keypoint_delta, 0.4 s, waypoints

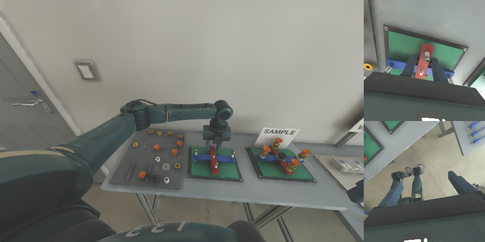R 380 246 70, 0 100 0, 91 0 -42, 110. L 145 447 376, -1 100 0, 100 1 -6, 36. Base. Camera 504, 0 61 80, 100 0 0

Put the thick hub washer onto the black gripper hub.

R500500500 L443446482509500505491500495 B500500500
